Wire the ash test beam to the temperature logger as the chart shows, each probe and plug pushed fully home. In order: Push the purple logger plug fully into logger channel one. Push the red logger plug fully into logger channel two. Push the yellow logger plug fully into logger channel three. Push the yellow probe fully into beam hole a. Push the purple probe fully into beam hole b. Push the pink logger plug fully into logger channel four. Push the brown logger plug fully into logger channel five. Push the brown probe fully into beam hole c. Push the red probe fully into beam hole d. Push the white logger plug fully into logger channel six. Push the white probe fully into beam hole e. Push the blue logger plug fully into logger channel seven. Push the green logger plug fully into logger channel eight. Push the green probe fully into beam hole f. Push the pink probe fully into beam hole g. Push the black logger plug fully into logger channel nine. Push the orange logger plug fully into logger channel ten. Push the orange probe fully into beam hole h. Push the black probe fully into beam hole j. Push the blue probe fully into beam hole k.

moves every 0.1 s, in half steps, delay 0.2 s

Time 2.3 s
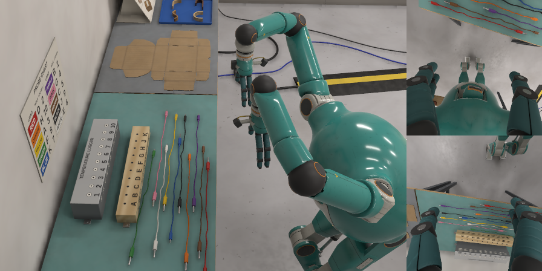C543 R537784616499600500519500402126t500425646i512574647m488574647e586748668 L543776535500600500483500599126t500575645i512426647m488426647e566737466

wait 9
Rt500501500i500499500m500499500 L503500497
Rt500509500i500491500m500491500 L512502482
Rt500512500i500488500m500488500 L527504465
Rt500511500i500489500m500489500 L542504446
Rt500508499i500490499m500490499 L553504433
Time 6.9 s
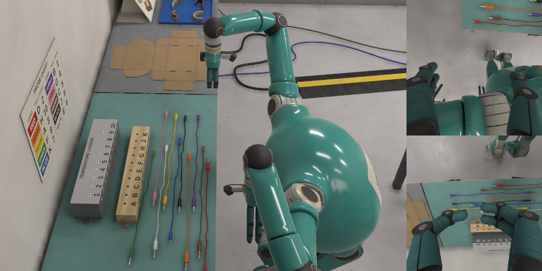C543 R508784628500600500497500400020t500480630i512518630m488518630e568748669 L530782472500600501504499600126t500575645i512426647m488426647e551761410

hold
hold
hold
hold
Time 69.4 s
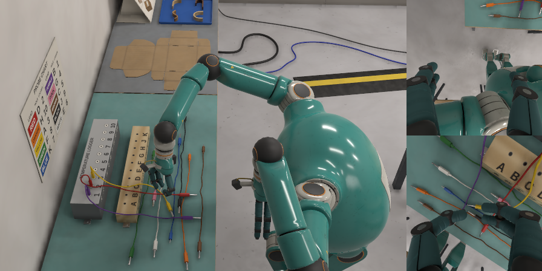C543 R468833534496599484452512587023t500479630i512519631m488520631e505756604 L539773468500600501505499600126t500575645i512426647m488426647e560752406

R512528493506512493500
R505510497
hold
hold
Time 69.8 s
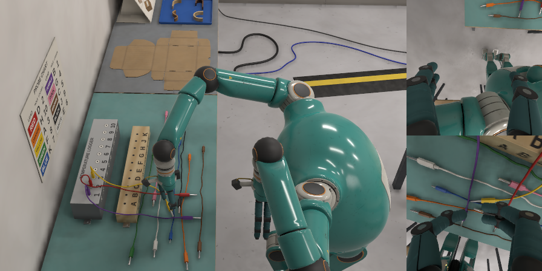C543 R471841532503600492466509594023t500479630i512519631m488520631e504759598 L539773468500600501505499600126t500575645i512426647m488426647e560752406

hold
R502524499
R505550497
R509566496
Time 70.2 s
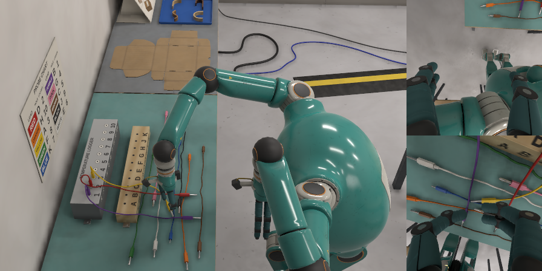C543 R472843531503600492466509593023t500479630i512519631m488520631e504760598 L540773468500600501505499600126t500575645i512426647m488426647e560752406

R505564495
R500550498
R491528496
R476512490
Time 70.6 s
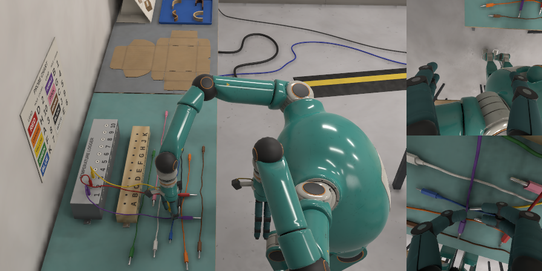C543 R473856531503600492466509593023t500479630i512519631m488520631e502768596 L539773468500600501505499600126t500575645i512426647m488426647e560752406

R464508485t500500499m500501501
R468504488m500502502
R479498493m500503503
R492486498
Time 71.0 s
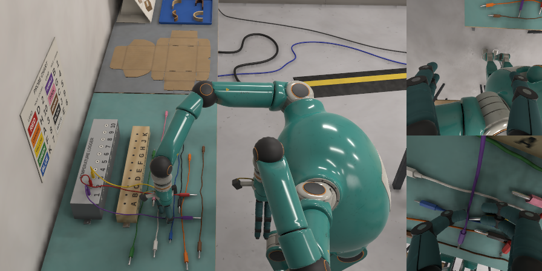C543 R467857528503600492466509594022t500479629i512519631m488518629e502771592 L540773468500600501505499600126t500575645i512426647m488426647e560752406

R500476500m500501500
R502474500500504500500m500500499
R500474500502512500500
R500474500502526500500
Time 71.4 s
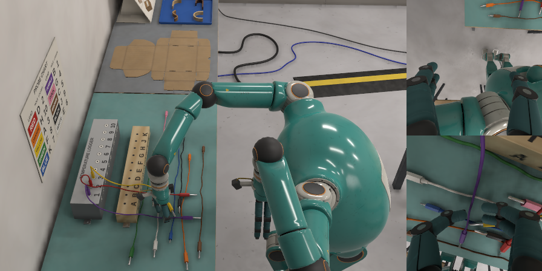C543 R466853528503600492467509594023t500479629i512519631m488520631e502769592 L540773468500600501505499600126t500575645i512426647m488426647e560752406

R500472502504540499500e505470495
R498474508504552499500e505468495
R496480509504560499500e505472495
R495486513504566499500
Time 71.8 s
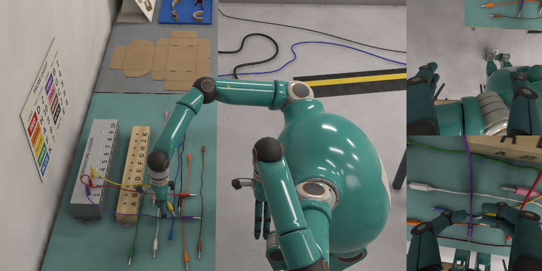C543 R466848529501600494494506600023t500479629i512519631m488520630e503764592 L540773468500600501505499600126t500575645i512426647m488426647e560752406

R494492515505568497500
R492490517503568497500
R493492519502566499500
R493492519504568499500
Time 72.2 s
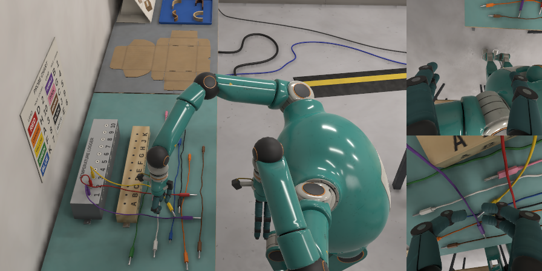C543 R464845532501600496543503590023t500479629i512519631m488520630e504760591 L540773468500600501505499600126t500575645i512426647m488426647e560752406

R494494517504566499500
R492496517504564499500
R494496515502558500500e505482495
R495500511502548500500
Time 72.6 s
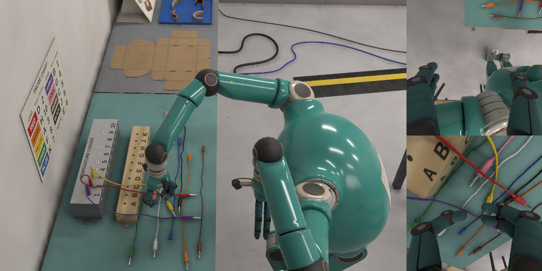C543 R463844536500600499581500559023t500479629i512519631m488520630e505756592 L540773468500600501505499600126t500575645i512426647m488426647e560752406

R498502508502536500500
hold
R500500502500506500500
hold
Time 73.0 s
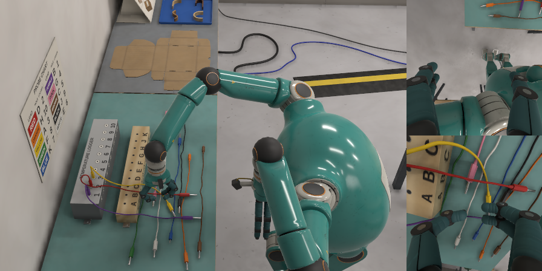C543 R462844538500600500594500535023t500479629i512519631m488520630e506754591 L539773468500600501505499600126t500575645i512426647m488426647e560752406

R500500500
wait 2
R512514503500494500500
R525530508500490500500
R534544512500490498500
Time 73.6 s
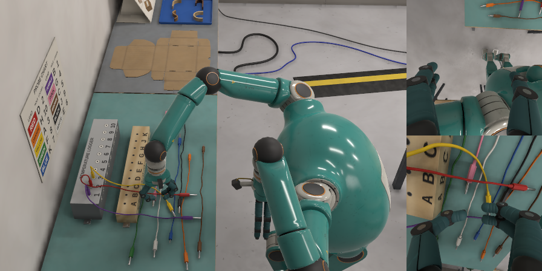C543 R462844538500600500594500535023t500479629i512519631m488520630e506754591 L539773468500600501505499600126t500575645i512426647m488426647e560752406

R534550512500490500500
R525550508500492500500
R513542505500494500500
R506532501
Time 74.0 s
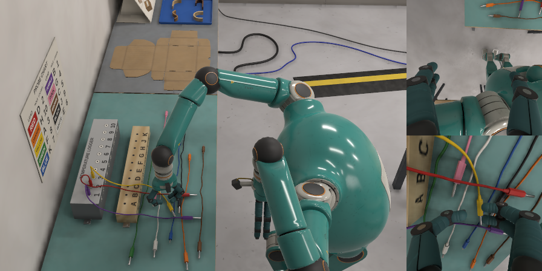C543 R469854540500600500591500542023t500479629i512519631m488520630e505757593 L539773468500600501505499600126t500575645i512426647m488426647e560752406

R502520500
R502514499
Rm500501503
Rm500502504
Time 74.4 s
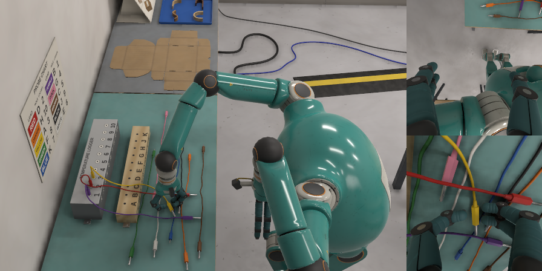C543 R470858541500600500590500544022t500479629i512519631m488518628e504759593 L540773468500600501505499600126t500575645i512426647m488426647e560752406

R502512500
Rm500502504
Rm500503505
hold
Rm500504505
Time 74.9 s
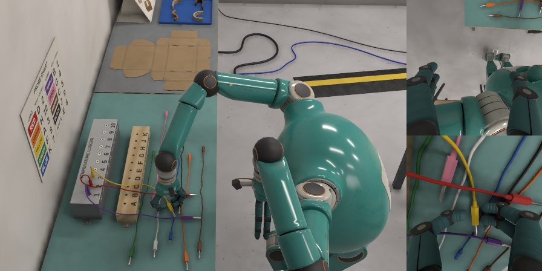C543 R470858541501600500590499544022t500479629i512519631m488518630e504759593 L540773468500600501505499600126t500575645i512426647m488426647e560752406

Rt500504500i500495500m500499503
Rt500505500m500497501
Ri500495500m500496501
Rt500504500i500495499m500497501
Rt500503500i500495499m500497501
Rt500503500i500495500m500497502
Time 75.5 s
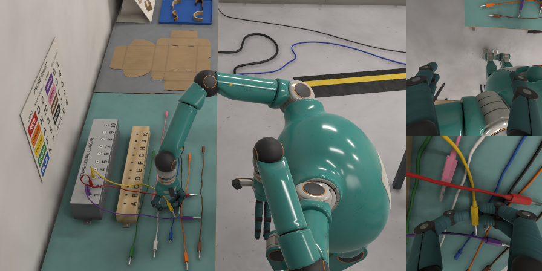C543 R470858541501600500590499544013t500484629i512515631m488514629e504759593 L540773468500600501505499600126t500575645i512426647m488426647e560752406

Rt500503500i500495500
Rt500501500i500495500
Rt500499500i500501500m500497501
Rt500501499i500499499m500501500
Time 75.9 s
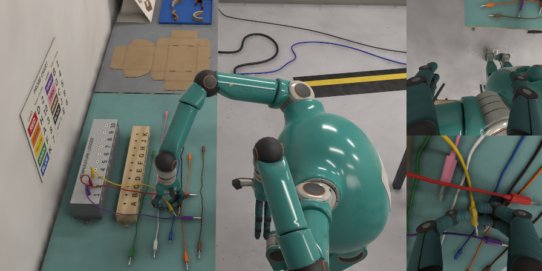C543 R471858541501600500590499544008t500486630i512510631m488512630e504759593 L540773468500600501505499600126t500575645i512426647m488426647e560752406

Rt500503498i500497498m500499500
Rt500504498
hold
hold
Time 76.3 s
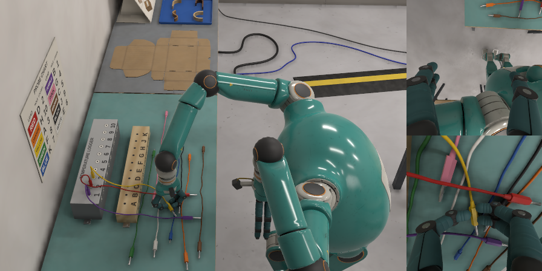C543 R471858541501600500590499544008t500486629i512510631m488512629e504759593 L540773468500600501505499600126t500575645i512426647m488426647e560752406

hold
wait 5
R500508500
R500502500
R501494496
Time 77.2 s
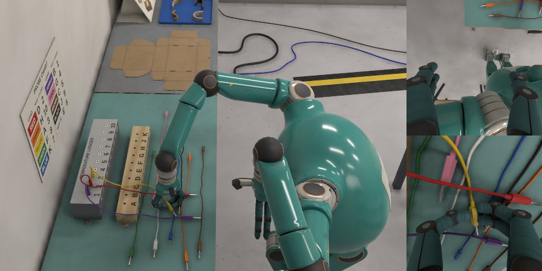C543 R471858541501600500590499544008t500487629i512511631m488512629e504759593 L540773468500600501505499600126t500575645i512426647m488426647e560752406

R501488494
R502496490
R505508489
R504516491i500495498m500498499
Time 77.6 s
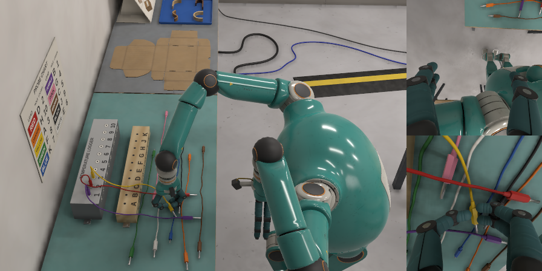C543 R471857540500600500590500544007t500487629i512511631m488512630e505758592 L540773468500600501505499600126t500575645i512426647m488426647e560752406

R501516496
R500516500
hold
hold
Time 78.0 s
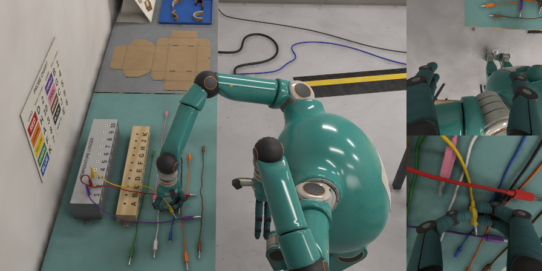C543 R471858538500600500590500544007t500487629i512510631m488511629e504759591 L540773468500600501505499600126t500575645i512426647m488426647e560752406

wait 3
Rt500508496i500492496m500495499
Rt500514491i500486492m500490495
Rt500515490
R500512500i500485491m500489495
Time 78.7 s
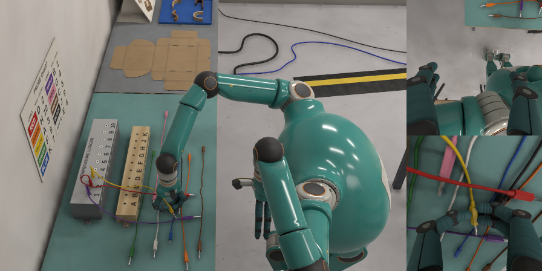C543 R471858538500600500590500544007t500487629i512510631m488511629e504759591 L540773468500600501505499600126t500575645i512426647m488426647e560752406

R500504500500498502500t500516490
R500492502500496502500t500516489
R498468501497490503500i500484490
R494444501493482504500t500517488m500489494
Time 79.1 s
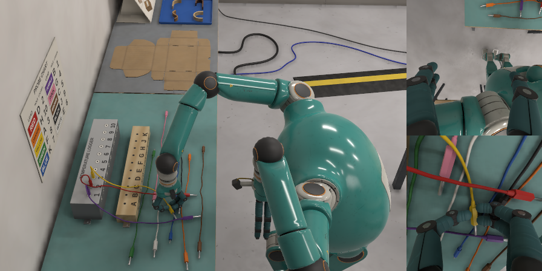C543 R471858538500600500589500545006t500487630i512510631m488511629e504758592 L540773468500600501505499600126t500575645i512426647m488426647e560752406

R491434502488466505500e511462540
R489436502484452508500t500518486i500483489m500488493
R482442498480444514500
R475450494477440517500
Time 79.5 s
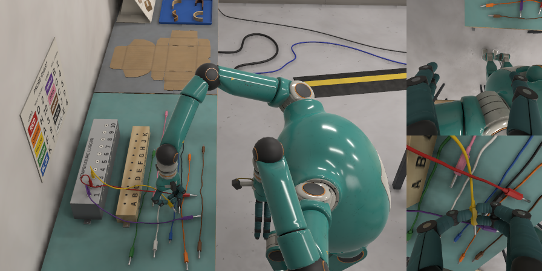C543 R470846539497600493579507561006t500487630i512510631m488510629e507751600 L540773468500600501505499600126t500575645i512426647m488426647e560752406

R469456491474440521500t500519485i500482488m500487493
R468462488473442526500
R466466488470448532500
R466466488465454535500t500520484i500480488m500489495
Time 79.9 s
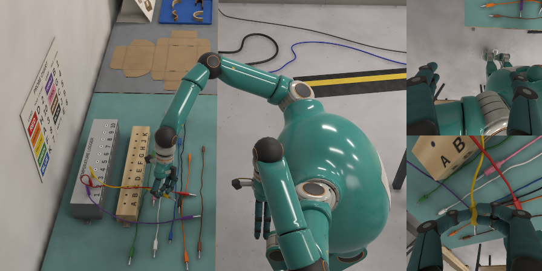C543 R464835537490596473543529586006t500487630i512510631m488510629e508753613 L540773468500600501505499600126t500575645i512426647m488426647e560752406

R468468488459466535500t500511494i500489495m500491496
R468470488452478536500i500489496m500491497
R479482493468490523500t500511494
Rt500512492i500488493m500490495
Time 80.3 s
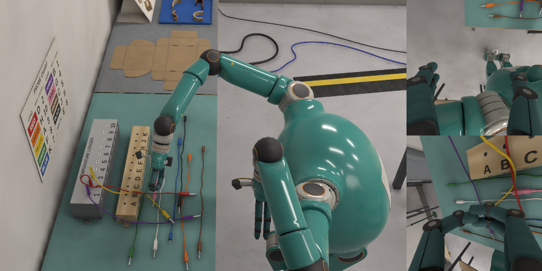C543 R456827533478580444505558581000t500498624i512501626m488502625e510762628 L540773468500600501505499600126t500575645i512426647m488426647e560752406

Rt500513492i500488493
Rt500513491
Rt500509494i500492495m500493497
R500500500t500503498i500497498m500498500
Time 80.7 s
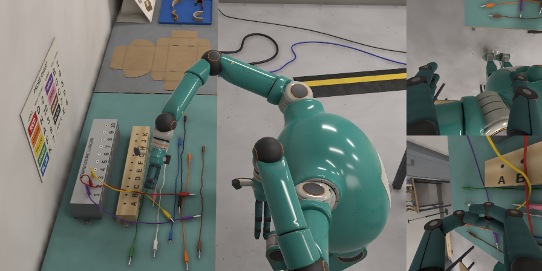C543 R454825532474572436499566575000t500499625i512500628m488501627e510764630 L540773468500600501505499600126t500575645i512426647m488426647e560752406

Rt500499500i500500499m500500501
Rt500497501i500502500m500502501
Rt500496502i500503501m500504502
Ri500503502
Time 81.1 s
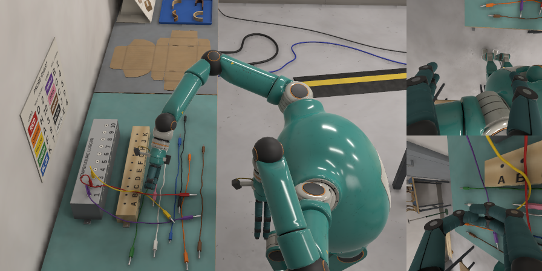C543 R454825532475572436499566575000t500497626i512502629m488503628e510764630 L540773468500600501505499600126t500575645i512426647m488426647e560752406

R504506499510502494500t500494502i500506502m500506502
R509510498522508487500t500488502i500512502m500510502
R511514497534516479500t500484503i500516501m500514501
R513520497542526473500t500487501i500514500m500512500
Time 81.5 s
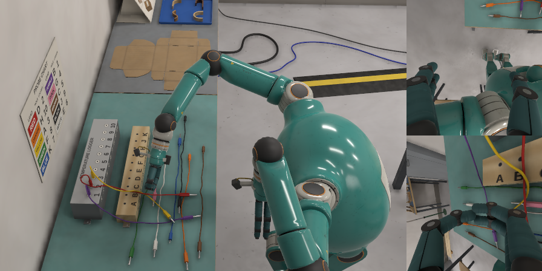C543 R455827532477578442504560580001t500491629i512508631m488509630e509761626 L539773468500600501505499600126t500575645i512426647m488426647e560752406

R515522496541538469500t500493500i500508500
R515522496539548468500m500503500
R517522498534554471500
R517522498531558475500
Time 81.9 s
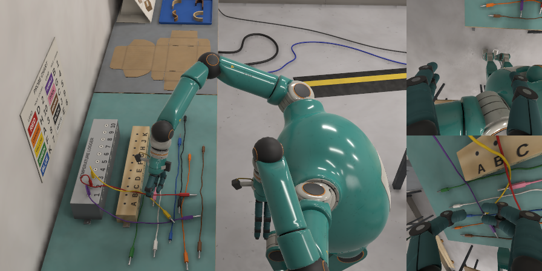C543 R459832532486595472537531587025t500478629i512520631m488520631e507753608 L539773468500600501505499600126t500575645i512426647m488426647e560752406

R517524498526558479500t500501500
R519528496521556482500i500499500e499506436
R519528498513544487500m500499500e501504453
R519526498510530492500e500508473
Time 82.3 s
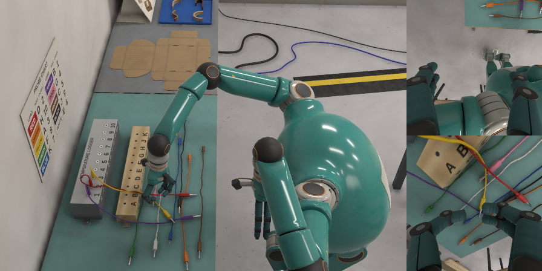C543 R463837532496600495575506566024t500479629i512520631m488520631e506753592 L539773468500600501505499600126t500575645i512426647m488426647e560752406

R513518499505516497500e498508489
Re499504496
R500500500
hold
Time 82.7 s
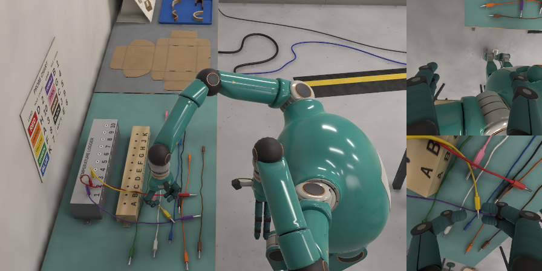C543 R466841532500600500584500555023t500479629i512519631m488519631e506754589 L539773468500600501505499600126t500575645i512426647m488426647e560752406

hold
hold
R502502499500488498500
R505502495499474498500
R508502492497460497500
